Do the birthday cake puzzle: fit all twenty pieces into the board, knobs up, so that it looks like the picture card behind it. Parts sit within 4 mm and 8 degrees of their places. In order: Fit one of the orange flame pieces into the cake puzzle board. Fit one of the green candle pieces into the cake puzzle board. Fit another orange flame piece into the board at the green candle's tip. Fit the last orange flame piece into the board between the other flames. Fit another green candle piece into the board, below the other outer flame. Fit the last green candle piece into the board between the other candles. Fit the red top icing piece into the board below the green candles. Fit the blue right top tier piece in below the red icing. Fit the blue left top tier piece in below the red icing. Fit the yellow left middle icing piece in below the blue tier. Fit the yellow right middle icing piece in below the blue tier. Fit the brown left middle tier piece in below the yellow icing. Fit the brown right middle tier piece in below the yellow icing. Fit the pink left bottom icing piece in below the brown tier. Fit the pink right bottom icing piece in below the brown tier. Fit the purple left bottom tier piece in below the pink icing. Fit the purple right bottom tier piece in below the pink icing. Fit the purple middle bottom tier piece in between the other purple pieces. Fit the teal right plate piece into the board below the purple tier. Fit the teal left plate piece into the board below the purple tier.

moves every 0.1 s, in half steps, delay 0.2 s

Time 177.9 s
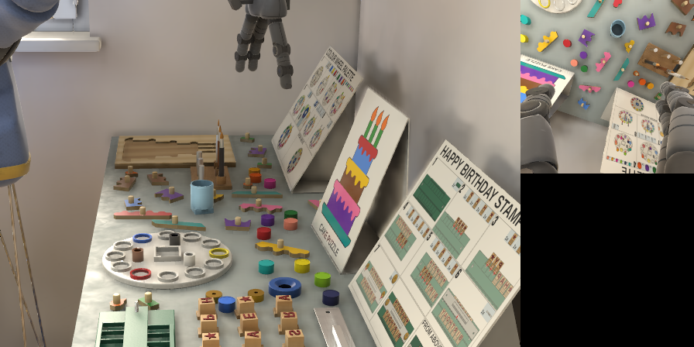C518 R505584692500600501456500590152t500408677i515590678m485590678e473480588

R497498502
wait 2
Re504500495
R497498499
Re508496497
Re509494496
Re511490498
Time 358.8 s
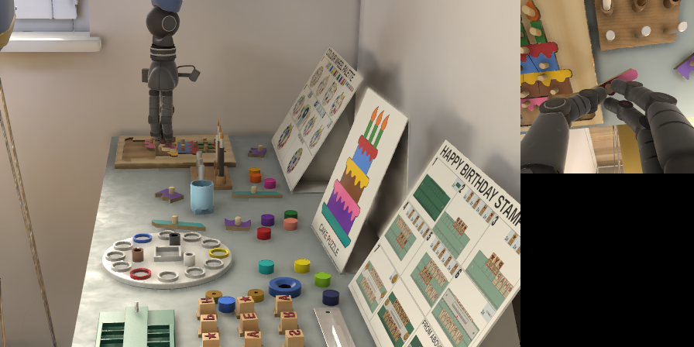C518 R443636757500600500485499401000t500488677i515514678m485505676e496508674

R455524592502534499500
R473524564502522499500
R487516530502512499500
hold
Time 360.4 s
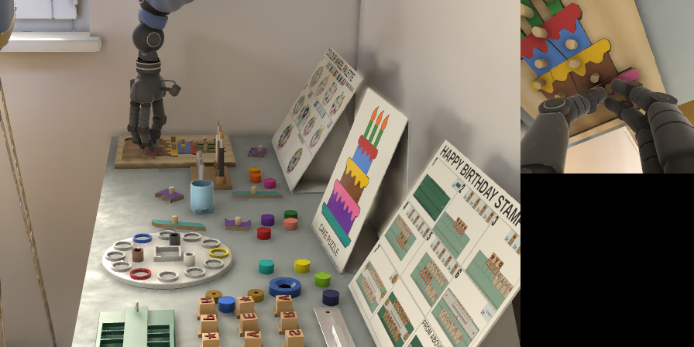C518 R434648777498600503456502410000t500487677i515513678m485506677e488523689

hold
R498488501
R498476501t500505499
R498478501t500505498
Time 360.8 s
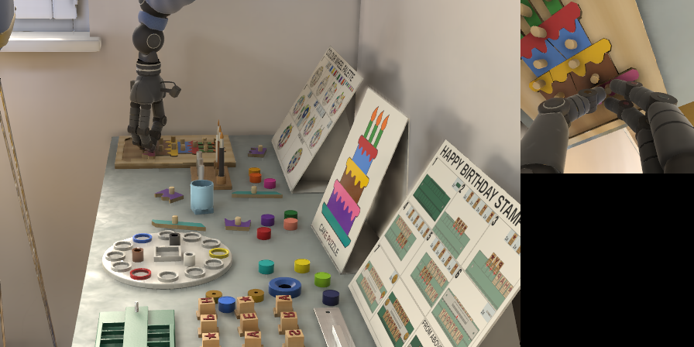C518 R434648777498600503456502410001t500487677i515513677m485506677e488523689

Rt500504499
Rt500503499i500496499
hold
hold
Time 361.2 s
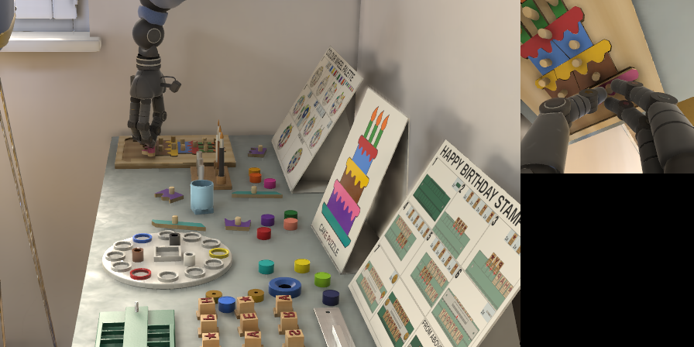C518 R434645777498600503456502410000t500488677i515514678m485506677e489521689

R498502501504502499500
R498506501506504498500
R497512499
R498512501503500501500
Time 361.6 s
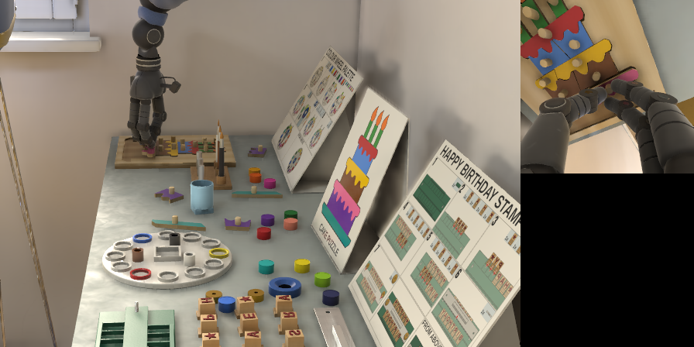C518 R434646777499600506455504411000t500488677i515514678m485506677e489522688

R498512501
R500508500
hold
hold
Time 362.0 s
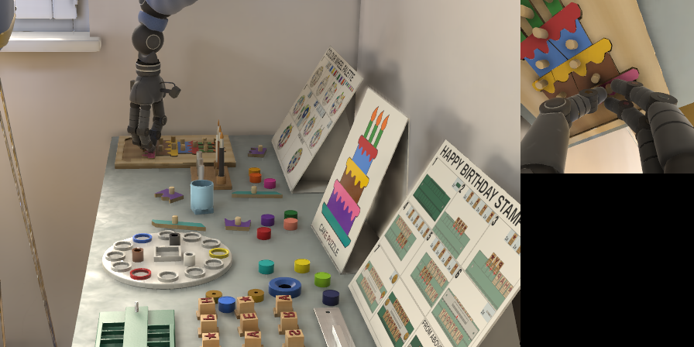C518 R434649777498600507455505411000t500488677i515514678m485506677e489524687

Rt500502499i500497499
Rt500501500i500499500
Rt500499500i500501500m500501500
Rt500498500i500502500m500503500
Rt500497500i500504500m500504500
Rt500496500i500505500m500505500
Rt500494499i500508500m500509500
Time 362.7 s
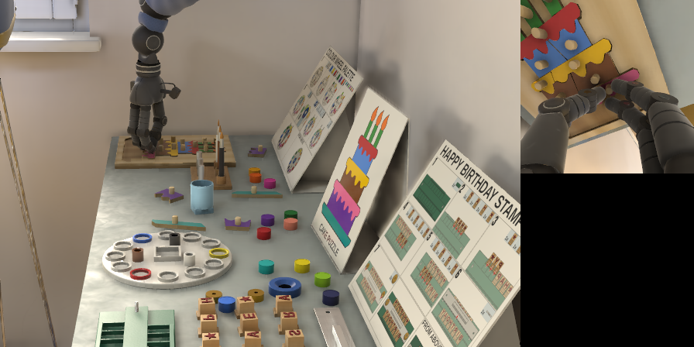C518 R434649777499600507455505411004t500485677i515515678m485509677e489524686

Ri500508501m500508501
R497498499i500507501
Ri500506501
hold
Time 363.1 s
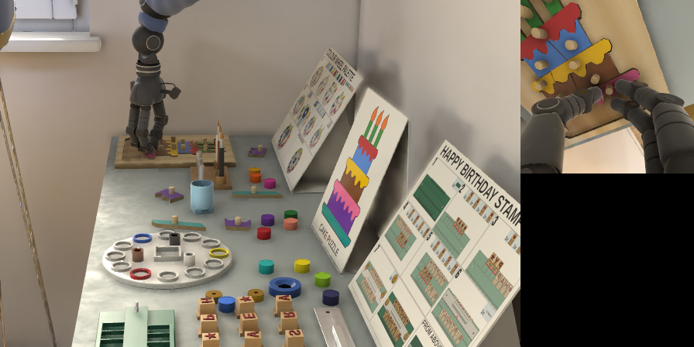C518 R434649777499600507455505411017t500480676i515522678m485517678e489524686

R498500501m500501500
R498498501
R498490501i500502501
R501478502i500501501
R515462504499496498500i500497500
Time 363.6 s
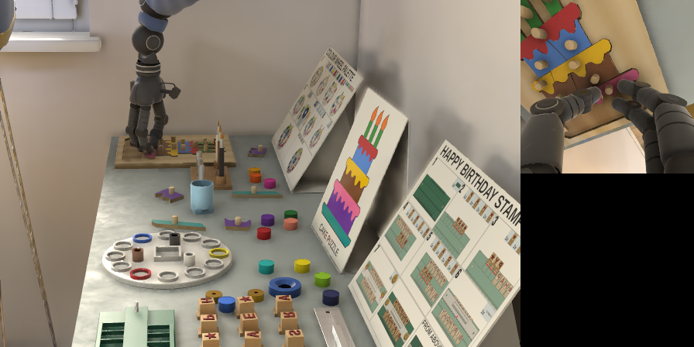C518 R434648777499600507455505411019t500480676i515524678m485518678e489524686

R537454509497492499500i500493500
R572462517493484500500e509446503
R608474525492476498500
R622484529492470498500
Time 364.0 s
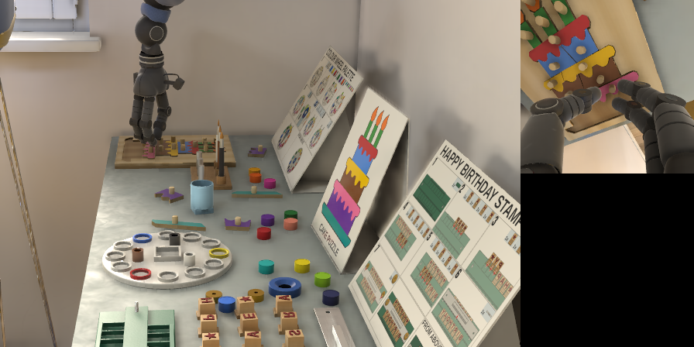C518 R439641778499600506459505409018t500480676i515522679m485518678e491516686

R627488529494470499500
R627494529496470498500
R626500527499470498500
R626508527501470497500
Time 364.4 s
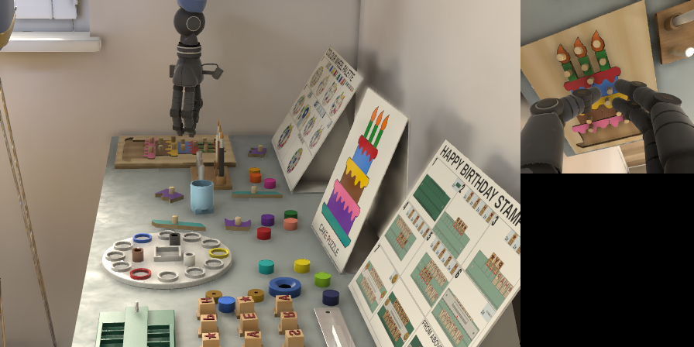C518 R465638784499600500478500402016t500480676i515519678m485518678e491507689

R619512524501472497500
R596516522501478497500
R568516515502484499500
R533512510503490498500
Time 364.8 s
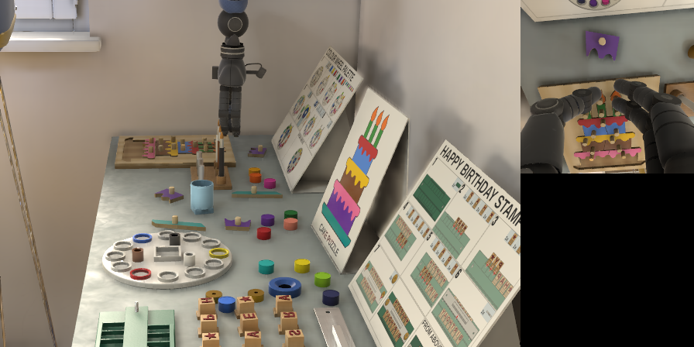C518 R491640789499600499499499400016t500480676i515519678m485518678e489506693

hold
R497498499501500497500
hold
R500500500
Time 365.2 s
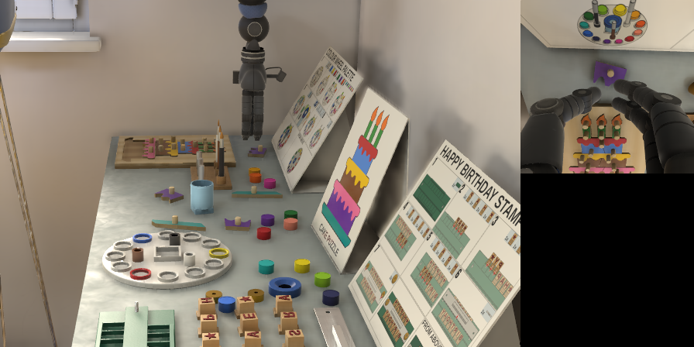C518 R498643791499600500505500400016t500480676i515519678m485518678e489506694

R513508498
R525516498
R521524498499500498500
R510528501
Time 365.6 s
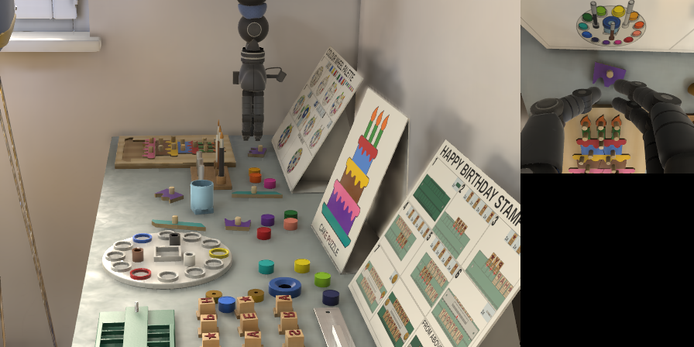C518 R499644790500600500505500400016t500480676i515519678m485518678e489507694

R500526500
R499520498
R497510499500500500500
hold
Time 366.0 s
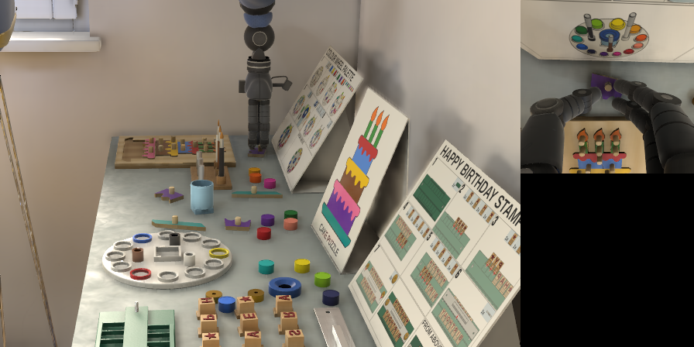C518 R502650790500600500505500400016t500480676i515519678m485518678e488511696

hold
Rt500503501i500495500m500496500
Rt500504501i500494500m500495500
Rt500505500i500494499m500495500
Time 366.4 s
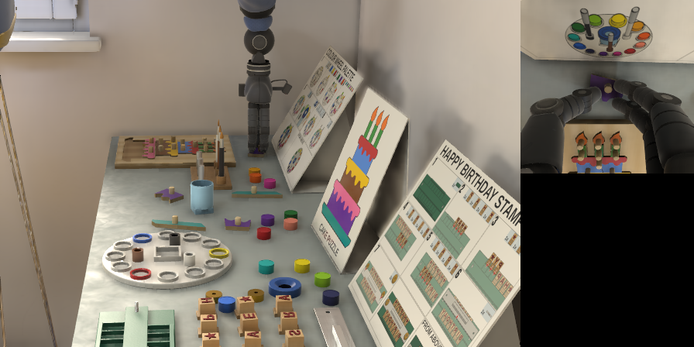C518 R502651790500600500505500400015t500480676i515518679m485518678e487512696

Rt500506500i500494500m500495500
Rt500506500i500494500m500495500
Rt500500499i500499500m500495500
Rt500503499i500497499m500499500
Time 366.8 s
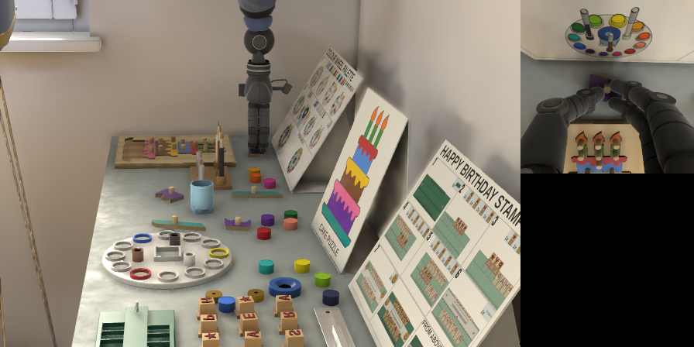C518 R502650790500600500505500400004t500485677i515513679m485511678e487511696

Rt500506498i500495498m500498499
Rt500507498
R497488499i500494498m500498499
R497474499500502500500i500493497
